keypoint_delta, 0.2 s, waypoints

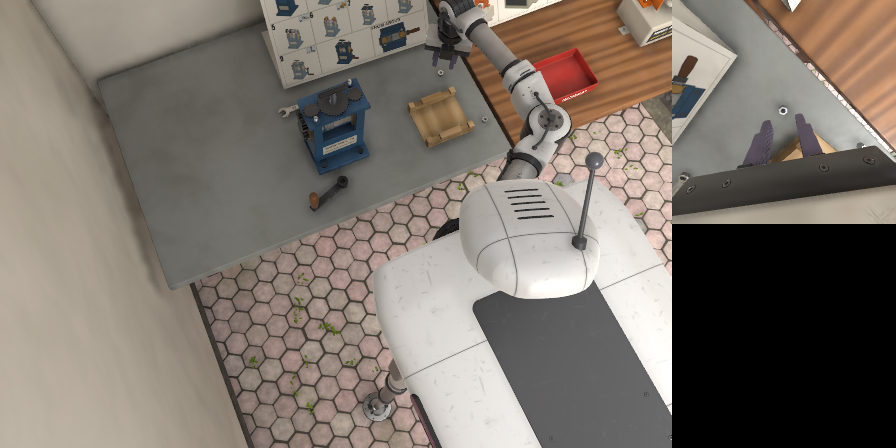R 264 1525 987, 0 100 -1, 98 0 -21, 32. Base. Camera 1587, -1 94 34, 100 1 0

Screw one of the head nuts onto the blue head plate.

R501533501501501501501501501
